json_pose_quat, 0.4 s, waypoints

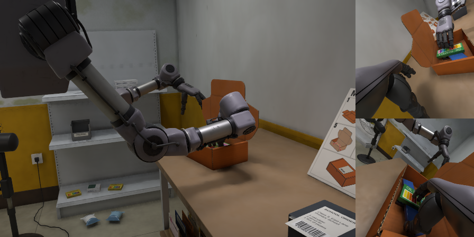R 560 -54 52, 9 15 -98, 12 98 16, 60, tips 15 10 124, 24 84 125, 5 85 125, -14 85 122, -36 85 110. L 630 246 136, 9 -11 -99, -63 77 -14, 96, tips 15 12 123, 26 -105 124, 5 -106 126, -16 -107 122, -40 -102 103. Base. Camera 7 -941 387, 40 89 -21, 91 -42 -5
{"right": {"position": [0.560, -0.054, 0.052], "rotation": [0.039, 0.066, 0.994, 0.080], "gripper": 0.060, "thumb": [0.015, 0.010, 0.124], "index": [0.024, 0.084, 0.125], "middle": [0.005, 0.085, 0.125], "ring": [-0.014, 0.085, 0.122], "little": [-0.036, 0.085, 0.110]}, "left": {"position": [0.630, 0.246, 0.136], "rotation": [0.024, -0.336, 0.939, -0.065], "gripper": 0.096, "thumb": [0.015, 0.012, 0.123], "index": [0.026, -0.105, 0.124], "middle": [0.005, -0.106, 0.126], "ring": [-0.016, -0.107, 0.122], "little": [-0.040, -0.102, 0.103]}, "base": [0.000, 0.000, 0.000]}

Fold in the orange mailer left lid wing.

{"right": {"position": [0.559, -0.055, 0.044], "rotation": [0.039, 0.067, 0.995, 0.068], "gripper": 0.059, "index": [0.024, 0.082, 0.126], "ring": [-0.015, 0.085, 0.122]}, "left": {"position": [0.617, 0.213, 0.134], "thumb": [0.015, 0.012, 0.124], "index": [0.026, -0.105, 0.125], "middle": [0.005, -0.107, 0.126], "little": [-0.040, -0.101, 0.104]}}
